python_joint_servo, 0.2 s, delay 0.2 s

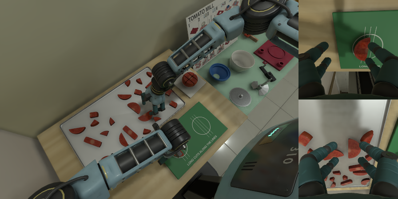R joints 90 12 -123 89 -88 46 84, 437 21 920, 3 20 -98, -99 12 0, 41, tips 19 -29 131, 19 29 131, -19 29 131, -19 -29 131. L joints 70 37 -111 130 -119 77 6, 245 95 916, -9 3 -100, -4 -100 -2, 76, tips 19 46 131, 19 -46 131, -19 -46 131, -19 46 131. Torso joints 824. Base. Camera 247 207 1554, 31 -29 -90, -64 -76 2
right.servo_j([1.579, 0.201, -2.139, 1.556, -1.533, 0.800, 1.460])
right.gripper.move(0.041)
right.move_thumb(0.019, -0.029, 0.131)
right.move_index(0.019, 0.029, 0.131)
right.move_middle(-0.019, 0.029, 0.131)
right.move_ring(-0.019, -0.029, 0.131)
left.servo_j([1.223, 0.648, -1.936, 2.260, -2.077, 1.348, 0.106])
left.gripper.move(0.076)
left.move_thumb(0.019, 0.046, 0.131)
left.move_index(0.019, -0.046, 0.131)
left.move_middle(-0.019, -0.046, 0.131)
left.move_ring(-0.019, 0.046, 0.131)
torso.move(0.824)
base.move(0.000, 0.000, 0.000)

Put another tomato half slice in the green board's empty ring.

right.servo_j([1.532, 0.204, -2.127, 1.558, -1.583, 0.690, 1.490])
right.gripper.move(0.042)
left.servo_j([1.319, 0.881, -1.907, 1.979, -1.663, 1.403, -0.615])
left.gripper.move(0.077)
left.move_index(0.019, -0.047, 0.131)
